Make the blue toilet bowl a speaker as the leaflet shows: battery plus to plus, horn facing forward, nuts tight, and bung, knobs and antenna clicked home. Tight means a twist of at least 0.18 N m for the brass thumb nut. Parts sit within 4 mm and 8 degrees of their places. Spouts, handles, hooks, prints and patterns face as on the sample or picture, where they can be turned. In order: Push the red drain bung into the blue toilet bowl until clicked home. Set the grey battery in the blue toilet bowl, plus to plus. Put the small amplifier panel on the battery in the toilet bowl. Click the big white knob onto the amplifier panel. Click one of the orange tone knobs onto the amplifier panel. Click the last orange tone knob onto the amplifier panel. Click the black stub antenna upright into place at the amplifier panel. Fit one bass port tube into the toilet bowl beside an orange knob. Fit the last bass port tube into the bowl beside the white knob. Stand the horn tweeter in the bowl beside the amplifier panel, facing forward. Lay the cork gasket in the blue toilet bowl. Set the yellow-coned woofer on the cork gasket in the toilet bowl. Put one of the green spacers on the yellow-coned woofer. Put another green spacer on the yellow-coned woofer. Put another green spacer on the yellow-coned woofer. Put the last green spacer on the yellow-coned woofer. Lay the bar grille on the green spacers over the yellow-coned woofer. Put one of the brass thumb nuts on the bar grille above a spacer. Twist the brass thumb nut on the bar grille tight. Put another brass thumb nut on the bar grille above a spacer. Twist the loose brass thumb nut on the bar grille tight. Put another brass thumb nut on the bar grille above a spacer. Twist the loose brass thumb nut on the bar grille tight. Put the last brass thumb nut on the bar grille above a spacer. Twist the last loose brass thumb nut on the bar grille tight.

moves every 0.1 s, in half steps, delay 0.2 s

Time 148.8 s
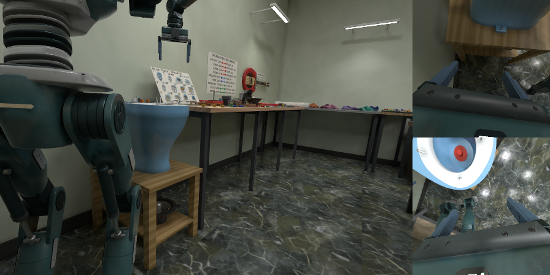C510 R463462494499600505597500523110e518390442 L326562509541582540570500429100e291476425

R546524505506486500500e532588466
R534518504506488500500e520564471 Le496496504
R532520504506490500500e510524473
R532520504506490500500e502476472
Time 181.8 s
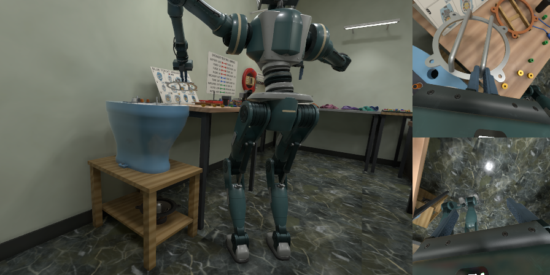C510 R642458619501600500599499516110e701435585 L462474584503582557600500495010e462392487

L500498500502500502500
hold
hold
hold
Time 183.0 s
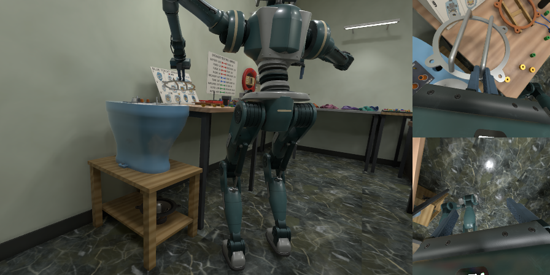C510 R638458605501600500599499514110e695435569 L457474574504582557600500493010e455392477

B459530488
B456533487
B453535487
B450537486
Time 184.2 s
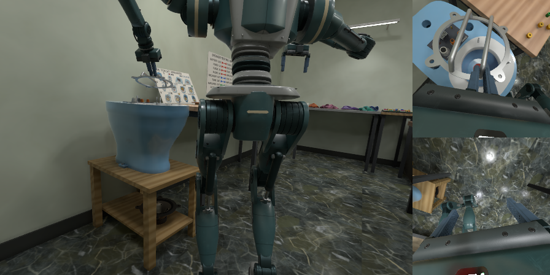C510 R608458531501600500600499502110e661435488 L425474522510582556598500481010e411392427

B458531489
B461529489
B465526490
B469523491
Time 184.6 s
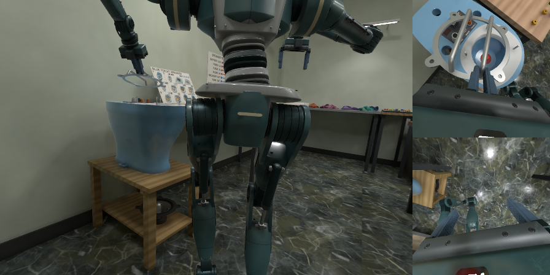C510 R596458507501600500600499498110e649435465 L413474506513582555597500477010e397392413

B474519493
B479515494
B485511496
B490507497
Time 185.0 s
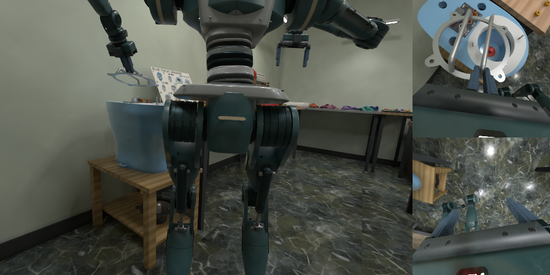C510 R590458496501600500600499496110e641435451 L407474498514582555597500476010e388392404

B495504498
B494504496
B487509490
B476516482
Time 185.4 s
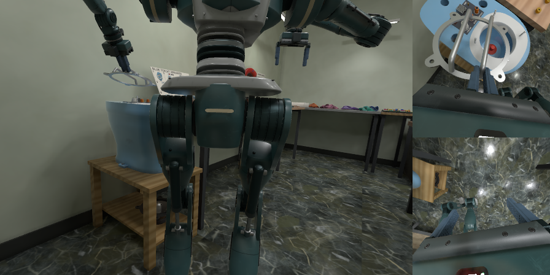C510 R589458493501600500600499495110e639435446 L406474496514582555597500475010e385392402

B465524474
B457529468
B453533463
B451535461
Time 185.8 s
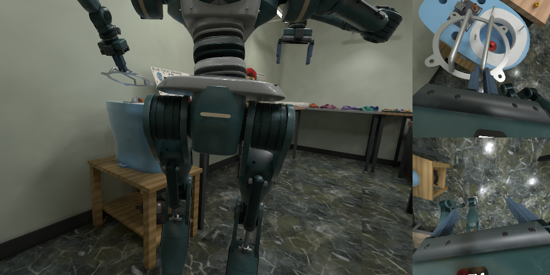C510 R584458474501600500599499488110e631435424 L402474490518582554595500468010e375392398

B450535462
B453533465
B459529468
B467523474
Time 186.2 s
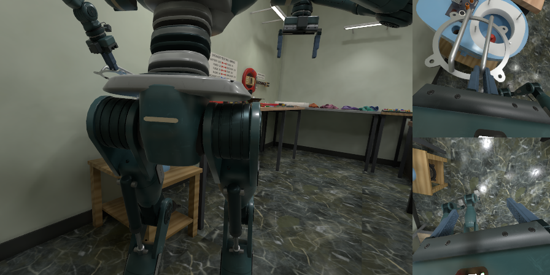C510 R573458441501600500597499476110e616435390 L394474481525582551590500456010e358392393

B477516482
B488508490
B496504495
B495505495
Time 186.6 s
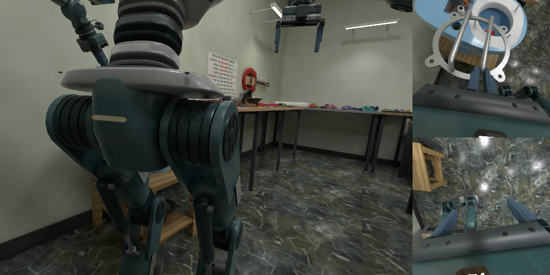C510 R568458430501600500596499471110e606435373 L391474478527582550588500452010e349392392

B489512489
B482519482
B477525477
B473530473
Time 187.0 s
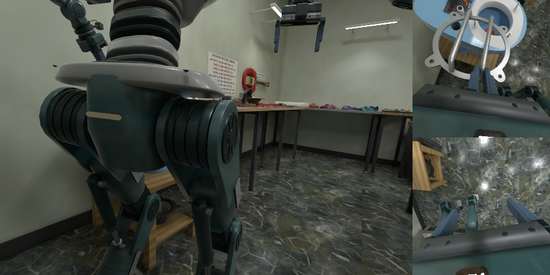C510 R565458425500600500595499468110e600435367 L390474478529582549586500449010e344392393

B470534470
B468535467
B468535467
B470534468
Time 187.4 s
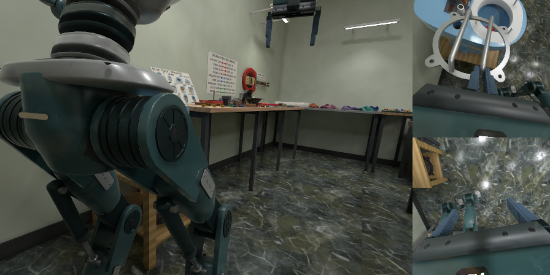C510 R552458409501600500592499460110e583435348 L382474477533582546581500442010e330392397

B472533471
B474529474
B478524478
B483518482
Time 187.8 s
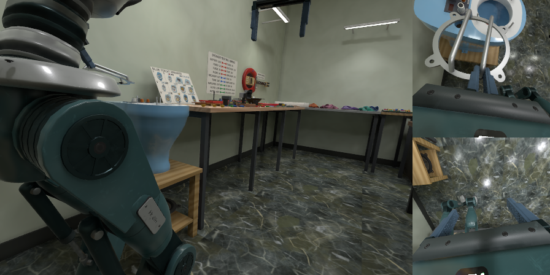C510 R538458394501600500588499452110e563435330 L375474478537582543576500435010e315392402

B489512488
B495505495
hold
hold
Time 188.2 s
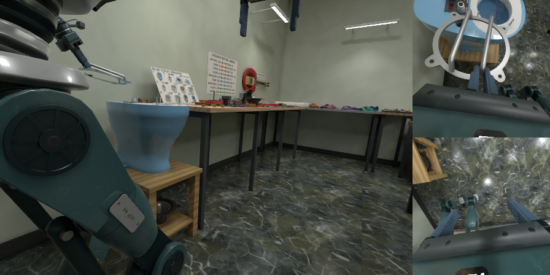C510 R532458388501600500586499448110e554435323 L372474478539582542573500432010e309392405

L492502495502494500500
L479506491500488500500
L467510484498480502500
L457514479496472502500
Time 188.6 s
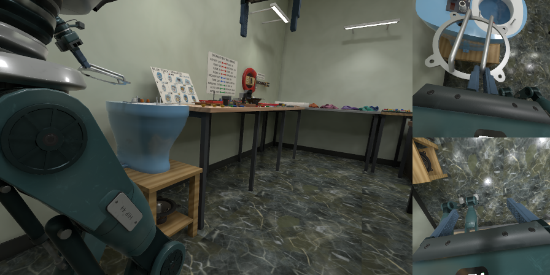C510 R532458388501600500586499449110e555435324 L370475477536583543576500435010e310390403

L453516479496468502500
L451520477496466504500
L453524477496466504500
L455526477496466502500
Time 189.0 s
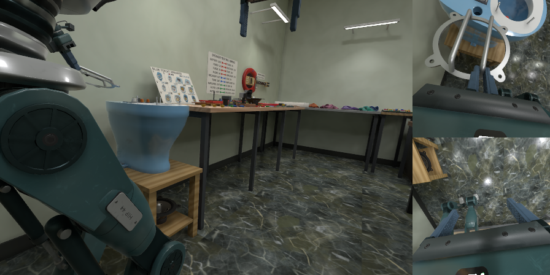C510 R532458388501600500586499449110e554435324 L360478472524585547589500455010e311388398

L461528479496468502500
L465532480496470502500
L468546476496476502500
L466560472494482502500
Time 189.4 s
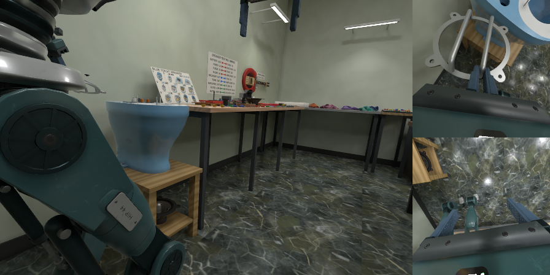C510 R532458388501600500586499449110e554435324 L352485467511587548597500478010e308393394

L468576470494482500500
L474590470494480502500
L482598471494480502500
L486598473492482501500e492568534
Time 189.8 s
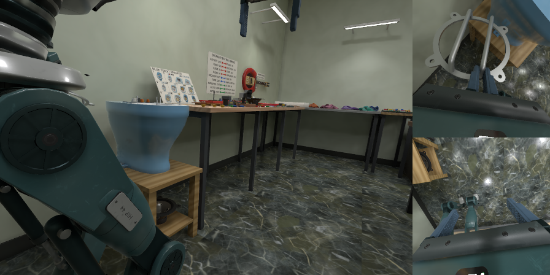C510 R532458388500600500586499449110e554435324 L345502461504590544600500493010e305403396

L486598475492484501500
L488600475494482500500e504554560
L488598473494482500500e514542585
L488598471492482499500e527534612
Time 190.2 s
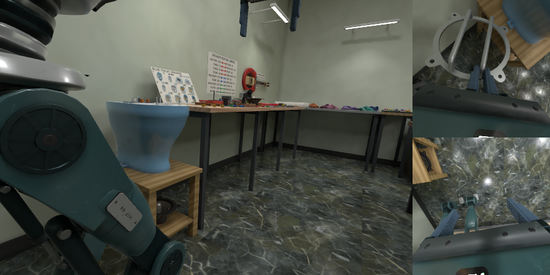C510 R532458388501600500586499449110e554435324 L342524456498592538600500506010e305416406

L488596473492482499500e547536631
L490596475494482500500e565546635
L492592475494482498500e571558611
L494588476494482498500e561572572
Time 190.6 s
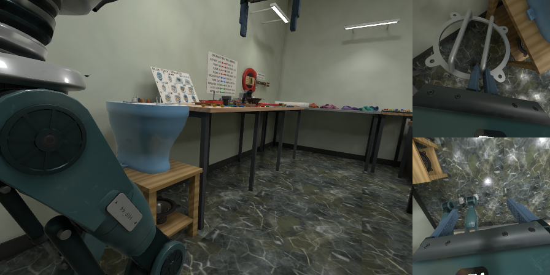C510 R532458388501600500586499449110e554435324 L339546450494595532598500519010e315425433

L495570478496486498500e540562535
L497546484498490498500e521544511
L499522492500494500500e508522503
hold
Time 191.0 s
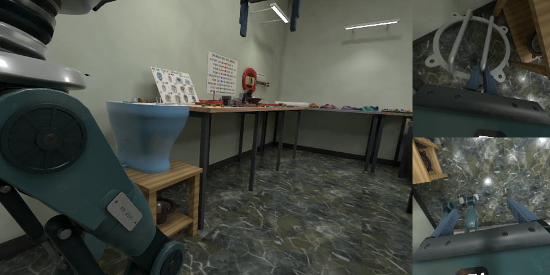C510 R532458388501600500586499449110e554435324 L338561446493596527596499529010e324437443

hold
hold
hold
hold
L498498502
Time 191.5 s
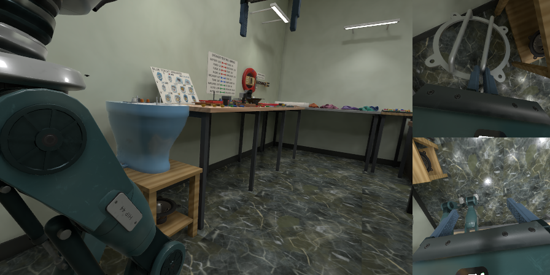C510 R532458388501600500586499449110e554435324 L338562446492596527595499530010e324438443

hold
L498496502
hold
L500498500
hold
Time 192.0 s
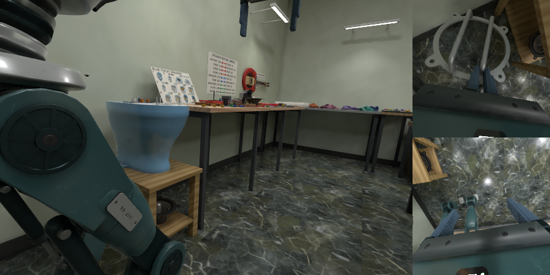C510 R532458388501600500586499449110e554435324 L338562446492596527595499530010e324438443

R500502500 L500500500
R500506500 L500504500502500502500
R500512500e500512500 L500510500e500512500
R500520498e500522500 L500518500e498518498
R500526500e500530500 L500524500e496524498
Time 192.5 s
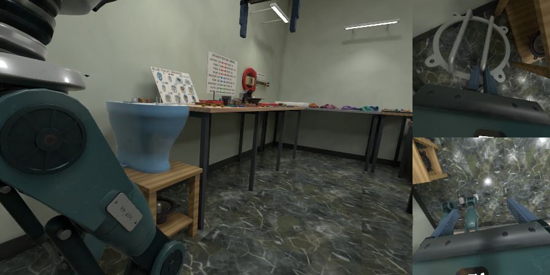C510 R532460388501600500586499448110e554436323 L338564446492596527595500530010e325439443

R500532500e500532500 L500530502e498530500
R500540500e500538498 L500538500e500538502
R500546500e500542498 L500544500e502544502
R500550500e500544496 L500550500e504548502
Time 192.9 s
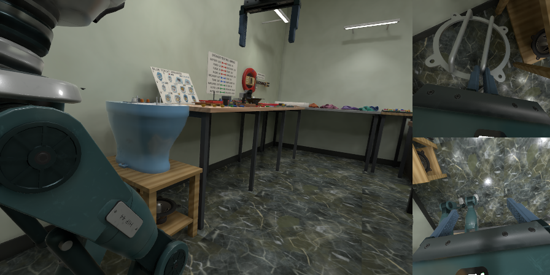C510 R532467388501600500586499449110e554443323 L338571446492596527595500530010e325446443

R500548500e500544498 L498546500e502546502
R500548500e500544498 L500544500e502544500
R502540500e500542500 L500538500e498538500
R500540500e500542500 L500540500e500540500
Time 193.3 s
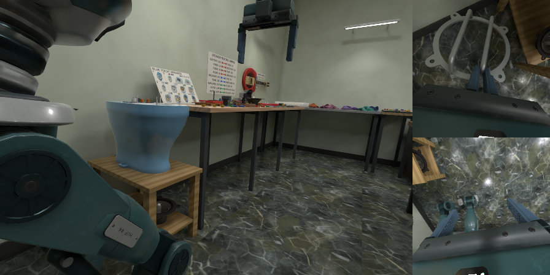C510 R532479388501600500586499449110e554453323 L338583446492596527595500530010e325457443

R500540500e500540500 L500538502e498538500
R500540500e500540500 L500538500e498538500
R500542498e500542500 L498540500e500540500
R500540500e500542500 L500538500e498538500
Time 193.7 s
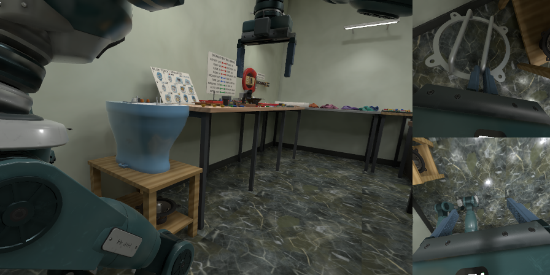C510 R532487388501600500586499449110e554462323 L338592446492596527595500530010e325466443

R500542500e500542500 L500540500e500540500
R500542500e500542500 L500538500e500540500
R500540500e500540500 L500538500e498538500
R500542500e500542500 L500540500e500540500
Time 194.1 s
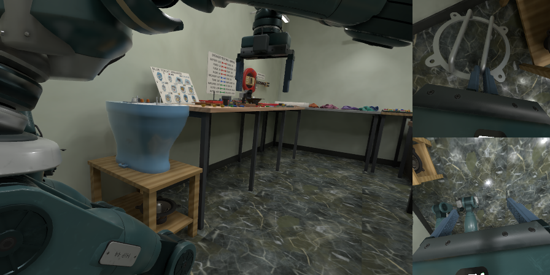C510 R532495388501600500586499449110e554471323 L338599446492596527595500530010e325475443

R500538500e500540500 L500536500e498536500
R500540500e500540500 L500538500e500538500
R500538500e500538500 L500536500e498536500
R500538500e500538500 L500536500e498536500
